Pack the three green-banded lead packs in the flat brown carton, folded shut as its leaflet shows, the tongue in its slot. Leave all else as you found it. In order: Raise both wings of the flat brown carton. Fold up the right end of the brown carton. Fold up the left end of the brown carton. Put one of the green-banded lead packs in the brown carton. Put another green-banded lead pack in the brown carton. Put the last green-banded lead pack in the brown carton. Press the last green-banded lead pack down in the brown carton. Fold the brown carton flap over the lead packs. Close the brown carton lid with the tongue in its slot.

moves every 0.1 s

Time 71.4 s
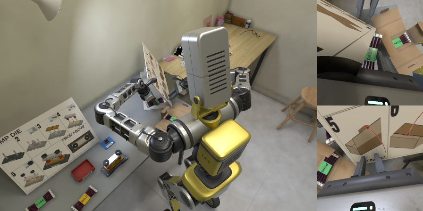C547 R516737487436577491487500599026e620681478 L494724466546587520539500408039e441662390

R487499491500504500500 L482494478500505500500
R487499491500504500500 L479489467500505500500
R487499491500505500500 L477486459500505500500e481489462
R486498492500505500500 L475485455499505500500
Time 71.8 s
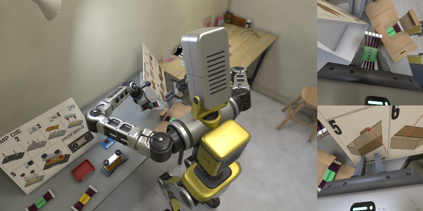C547 R510736483436577496494500600026e616681480 L486720453547586517532501405039e435660377

R484498491500506500500 L473487456499505500500
R480497490500507500500 L472490459
R476497488500508500500 L479491458499498500500
R473497487500508500500 L487490456499491500500
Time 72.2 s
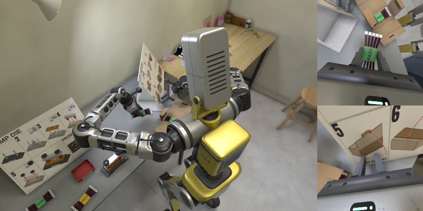C547 R502735479436577502504500600026e609684481 L475715434548587515530500404039e429658357

R472498488500509500500 L493490456500485500500
R472500489500510500500 L497491458500483500500
R472501490500509500500 L499493469499487499500
R473500491500509500500 L499496482499493499500
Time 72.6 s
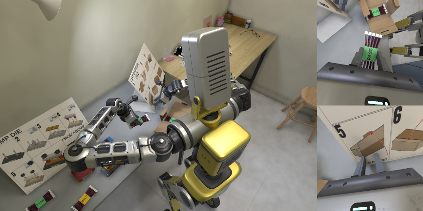C547 R490734473437577511517500599026e595689481 L473711417544586525549500413039e430658334

R475500493500509500500
R479500494500507500500 L500500498500499500500
R488501497
hold
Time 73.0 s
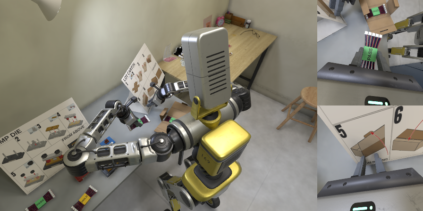C547 R481734471438577517527500596026e585692479 L473711415543586526552500414039e431659331

R500500500
R500500500 L500500501
R498500499
R492501498501500502500
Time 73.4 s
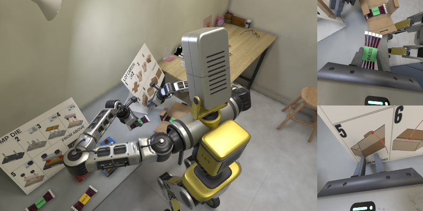C547 R481735471438577517526500596026e585692479 L473711415543586526552500414039e431659331

R483502496501501503500e487502497
R477502496501502504500
R473502496501502504500
R471503496501502504500
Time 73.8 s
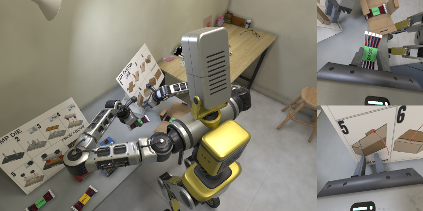C547 R472735469435573520529500596026e578694476 L473711415543586526552500414039e430658331

R471503497502503504500
R471503498502503504500
R471503499501503504500
R471504500501502504500
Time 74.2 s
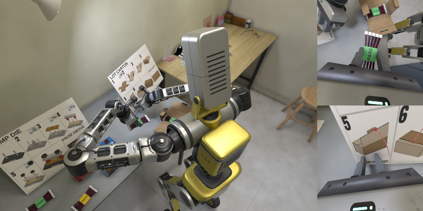C547 R461735468431569524532499595026e567696471 L473711415543586526552500414039e431658331

R471504501501502505500
R472504502501503504500
R474505503501503503500
R479505503501502503500
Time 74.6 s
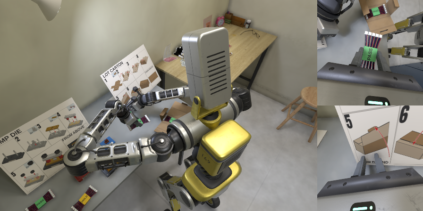C547 R447736469428563529536499593026e558698465 L473711415543586526552500414039e431658331

R485505503500501502500
R492505502
R497505501
hold
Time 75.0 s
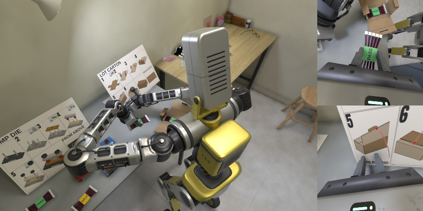C547 R443736469426561530538499593026e555698463 L473711415543586526552500414039e431658331

hold
R513499499499500500500
R526493500499501500500
R533489515500504501500e531499519
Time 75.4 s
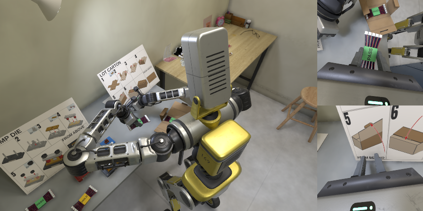C547 R450734470427560531539500592026e560699466 L473711415543586526552500414039e430659331

R536491530501506502500e534497519
R537493542502507503500 L500500500
R537494547502508504500
R537494549502508504500
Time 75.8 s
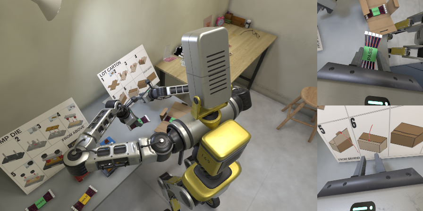C547 R466731488428556541549500587026e575699473 L473711415543586526552500414039e431658331

R537495549502508504500
R536496550502508503500e533494509
R535496550503507503500e530492508
R534496551503507503500e528493505
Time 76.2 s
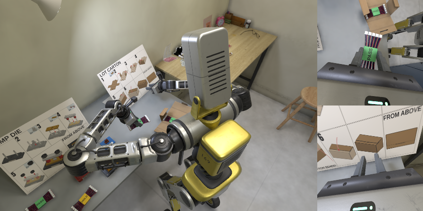C547 R481729510430551551558499581026e590697477 L473711415543586526552500414039e431659331

R534498551503506503500e525494503
R534498551503506503500e522494502
R534498550503506504500e520494502
R533497550503506504500
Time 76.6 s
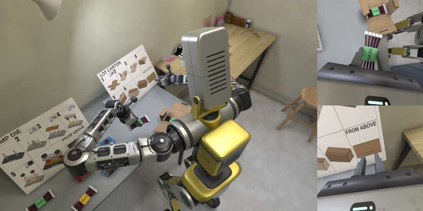C547 R495728532432545559565500576026e600694478 L473711415543586526552500414039e431658331

R531498550502506503500
R522501547502505502500
R510506542502504502500
R494512533
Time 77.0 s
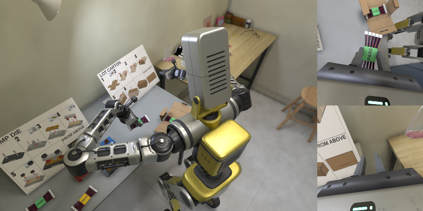C547 R503730552435541564570500571026e600692479 L473711415543586526552500414039e431658331

R483515526500501500500
R477514521
R477512516
R481507505
